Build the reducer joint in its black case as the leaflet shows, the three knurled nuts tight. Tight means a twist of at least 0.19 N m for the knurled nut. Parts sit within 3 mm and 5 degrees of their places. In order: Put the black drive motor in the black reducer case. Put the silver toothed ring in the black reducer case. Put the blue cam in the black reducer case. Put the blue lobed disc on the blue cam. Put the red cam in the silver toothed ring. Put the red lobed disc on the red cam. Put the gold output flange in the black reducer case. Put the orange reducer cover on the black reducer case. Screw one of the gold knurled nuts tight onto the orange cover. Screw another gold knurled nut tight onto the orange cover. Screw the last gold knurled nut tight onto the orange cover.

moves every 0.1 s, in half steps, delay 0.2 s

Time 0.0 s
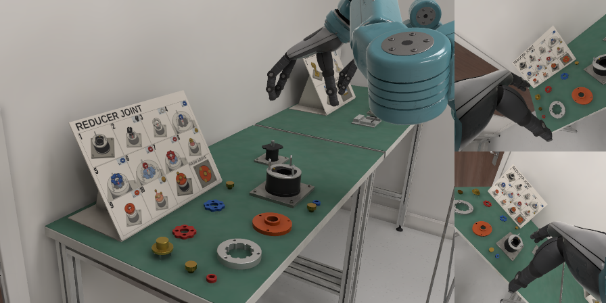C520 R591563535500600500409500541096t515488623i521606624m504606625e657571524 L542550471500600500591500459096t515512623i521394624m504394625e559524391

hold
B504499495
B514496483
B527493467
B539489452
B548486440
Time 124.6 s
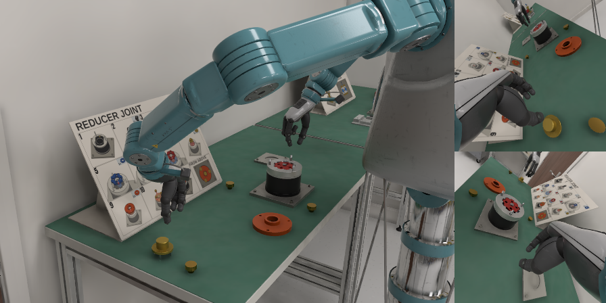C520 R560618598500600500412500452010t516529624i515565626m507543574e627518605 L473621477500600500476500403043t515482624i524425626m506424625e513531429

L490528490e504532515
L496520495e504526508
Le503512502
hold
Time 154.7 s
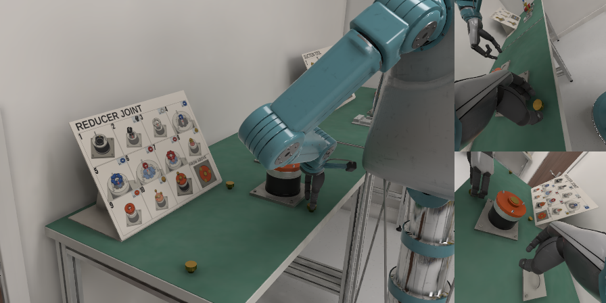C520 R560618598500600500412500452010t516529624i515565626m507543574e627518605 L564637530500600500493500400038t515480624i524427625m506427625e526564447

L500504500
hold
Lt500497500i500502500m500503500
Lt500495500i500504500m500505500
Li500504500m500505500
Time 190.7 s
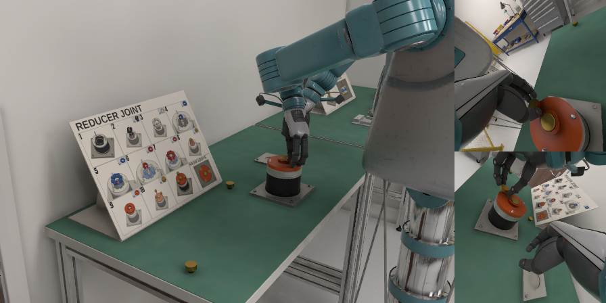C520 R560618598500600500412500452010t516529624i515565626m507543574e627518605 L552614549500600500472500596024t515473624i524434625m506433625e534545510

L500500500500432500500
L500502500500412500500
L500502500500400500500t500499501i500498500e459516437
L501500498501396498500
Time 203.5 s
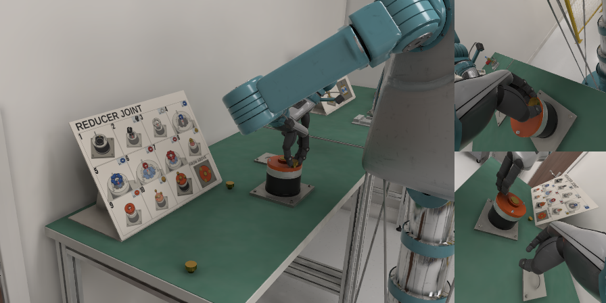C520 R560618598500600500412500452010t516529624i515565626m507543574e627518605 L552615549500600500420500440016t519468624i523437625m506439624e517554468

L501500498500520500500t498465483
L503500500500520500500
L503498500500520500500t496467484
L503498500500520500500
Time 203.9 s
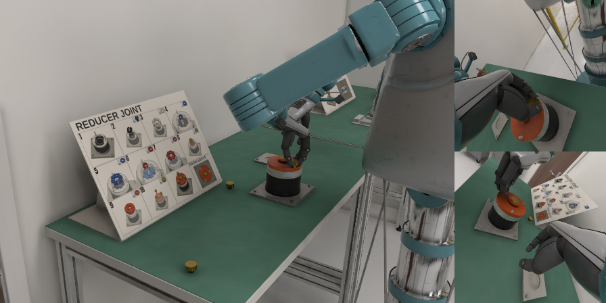C520 R560618598500600500412500452010t516529624i515565626m507543574e627518605 L552615549500600501412500453015t520467624i523437625m504439624e518554471

L502500501498520499500
L503500500498520499500
L503498500500520500500t494467484
L503498500500520500500
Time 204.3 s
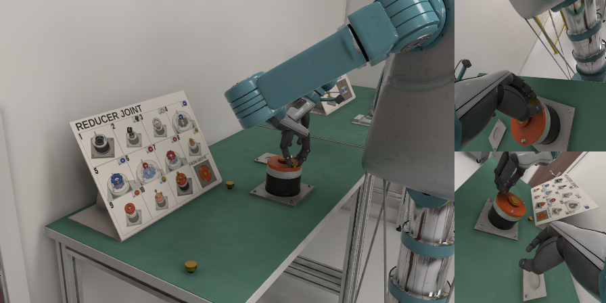C520 R560618598500600500412500452010t516529624i515565626m507543574e627518605 L552615549500600500406500466014t520467624i522436625m504440624e518554475

L503500500500520500500
L503500500500520500500t492467484i499519493
L503498500500520500500
L503498500499520502500
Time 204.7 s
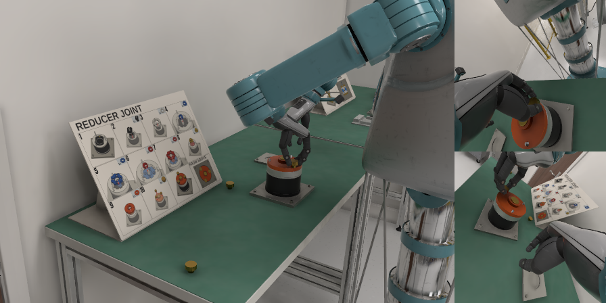C520 R560618598500600500412500452010t516529624i515565626m507543574e627518605 L552615549500600500402500479014t521467623i523437625m504440624e519554479

L504498498499522502500t490467484m502513494
L504498498500522500500
L503498500500520500500
L501500498500514500500
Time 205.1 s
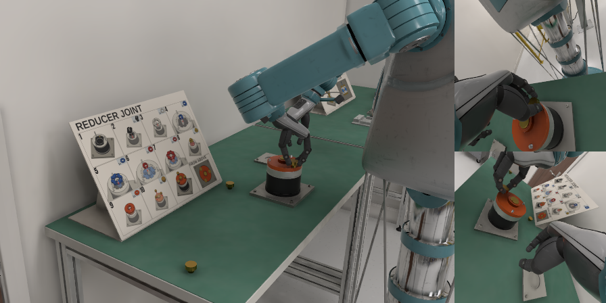C520 R560618598500600500412500452010t516529624i515565626m507543574e627518605 L552615549500600500400500493013t521467624i525438625m505440624e520553482

Lt489467484i496516494m500513494
L502498497
hold
Lt489472487i497514495m500512495
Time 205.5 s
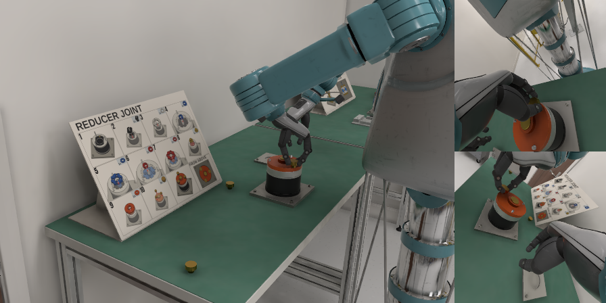C520 R560618598500600500412500452010t516529624i515565626m507543574e627518605 L552615549500600500400500498013t520467624i525438625m505439624e521553484

Lt494488496i499506498m501505498
Lt500501500i500499500m501500500
Lt500501500m501499500
L501500498t499501500i500498500m500498500
Lt499501500i500498500m500498500
Lt499503500i500495500m500496500
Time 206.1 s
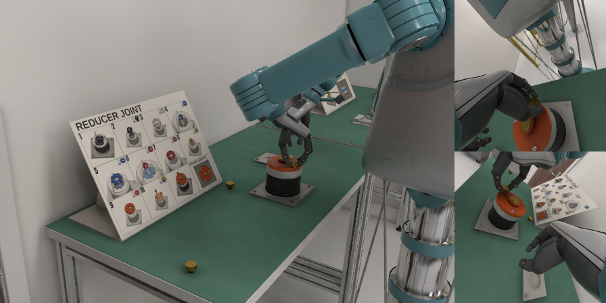C520 R560618598500600500412500452010t516529624i515565626m507543574e627518605 L552615549500600500400500499019t521470624i525436625m505437625e521553484

Lt496505500i499497500m501495500
Lt495504500m501495500
L500500500m501498500
hold
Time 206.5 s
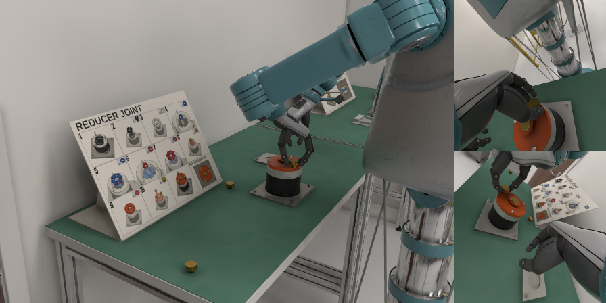C520 R560618598500600500412500452010t516529624i515565626m507543574e627518605 L552615549500600500400500499027t518474624i525432625m506432625e521553484

L500500500500488500500t499500500
L500500500500470500500t499500500i499500500e490498473
L498500499500446500500
L498502499500428500500
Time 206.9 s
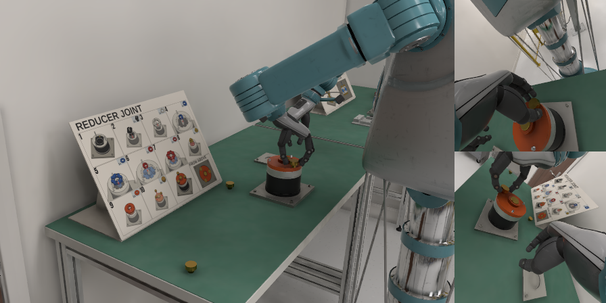C520 R560618598500600500412500452010t516529624i515565626m507543574e627518605 L553615549500600500401500489028t516475624i524432625m506432625e520553481

L501502498500420500500
L500498500500420500500t499499500
L500498500503432500500t500496500i500503500m500504500
L500500500503448500500t500496500
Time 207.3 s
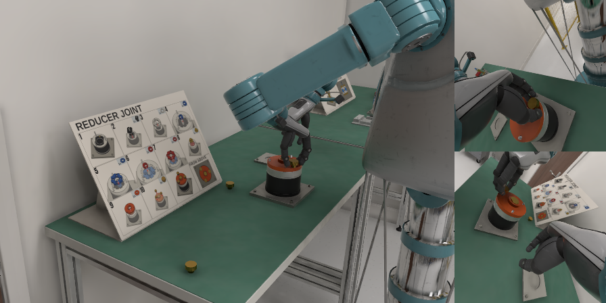C520 R560618598500600500412500452010t516529624i515565626m507543574e627518605 L552615549499600499421499438028t515475624i524432625m506432625e517554468

L502500501501470498500t500496500i500504500m500504500
L500500500t500496500i500504500m500504500
L500500500500510500500t500501500m500504500
L500500500499528502500t500498500i500501500m500501500
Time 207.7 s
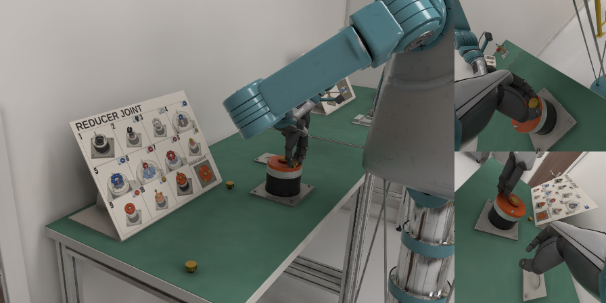C520 R560618598500600500412500452010t516529624i515565626m507543574e627518605 L552615549500600501439500421020t515471624i524436625m506436625e518555463

L500500500500534500500t501483495i499507498m500507497
L501500498498534499500t503469488i498514495m499512494
L501500498498532499500t504464483i497518493m499516492
L503500500500528500500t503466484
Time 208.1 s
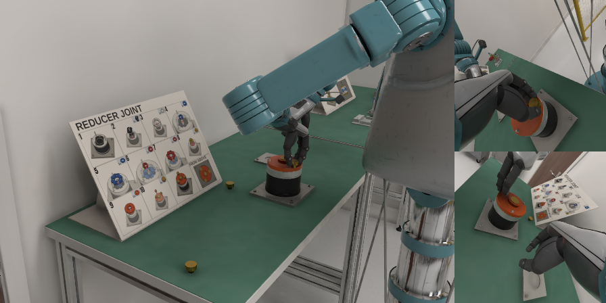C520 R560618598500600500412500452010t516529624i515565626m507543574e627518605 L552615549500600500423500436016t516469624i524437625m506438625e517554467

L503500500500524500500t502466484i497519493m500516493
L503500500500520500500t500466484
L504500498500520500500
L502500497500520500500
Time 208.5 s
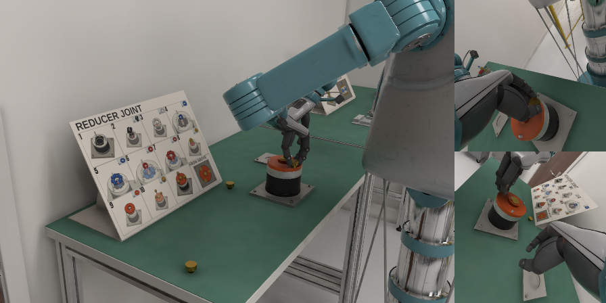C520 R560618598500600500412500452010t516529624i515565626m507543574e627518605 L552615549500600501413500450015t520468624i523437625m507440624e518554471

L502500497498520499500
L503500495497520500500t496465483i498520492m499514493e499492519
L503500495499520502500
L503500495500520500500t493466483m499513493
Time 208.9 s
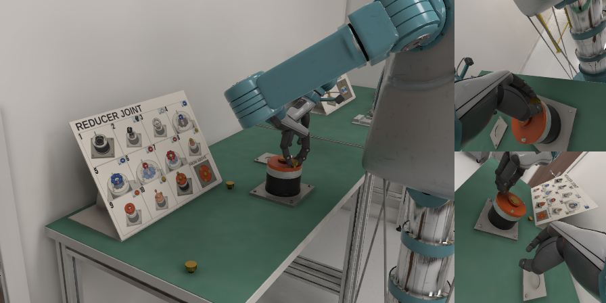C520 R560618598500600500412500452010t516529624i515565626m507543574e627518605 L552615550500600500407500462015t522468624i522436625m506441624e518553475

L503500495498522499500
L503500495498522499500
L503500495499522502500t491466484m500512494
L503500495499522502500
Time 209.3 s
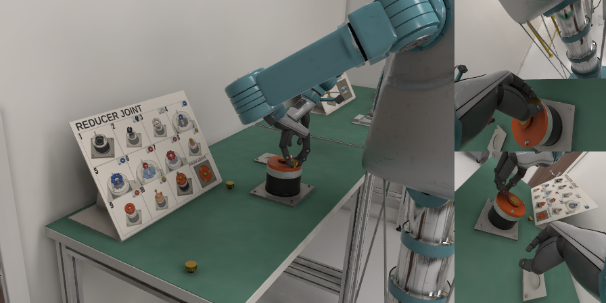C520 R560618598500600500412500452010t516529624i515565626m507543574e627518605 L552615550500600501403500477014t523468624i522436625m505441624e518553478

L503500495500522500500
L503500495498520499500t489466483
L503500492497520500500
L503500492499522502500
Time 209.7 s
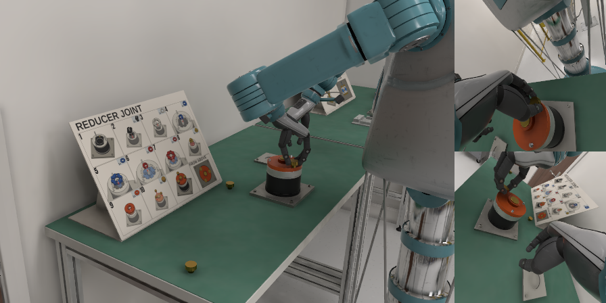C520 R560618598500600500412500452010t516529624i515565626m507543574e627518605 L552615550500600501401500489014t521468624i523436625m505442624e519552482

L503500492500516500500
Lt490466484m500510495
hold
hold
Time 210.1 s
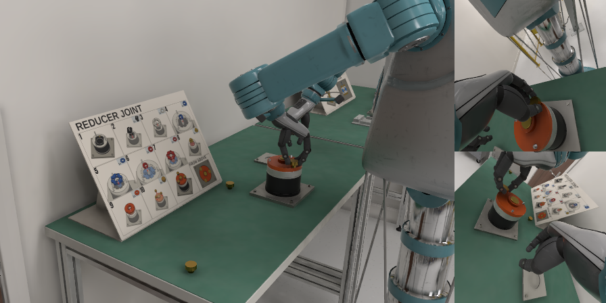C520 R560618598500600500412500452010t516529624i515565626m507543574e627518605 L552615550500600501400500498014t520467624i523435625m505443624e520552484

Lt491471487i499519494m501509496
Lt495488496i500508498m501504498
Lt501500500i499500500m500500499
Lt500501500i499499500m500499500
L503500492t499501500i499498500m500498500
Lt499501500i500498500m500498500
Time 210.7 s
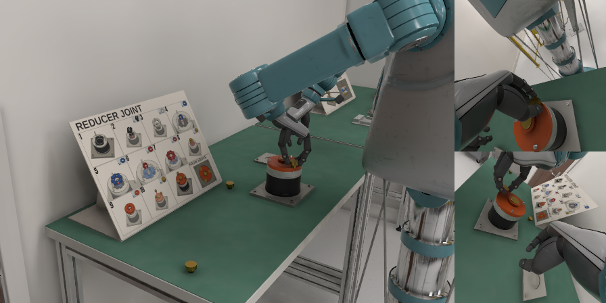C520 R560618598500600500412500452010t516529624i515565626m507543574e627518605 L552615549500600501400500498018t520470624i523434626m504440624e520552484

Lt499503500i500495500m500496500
Lt498508499i500493499m501490500
Lt497508500i500496500m501488501
Lt497504500i501499500m502493501
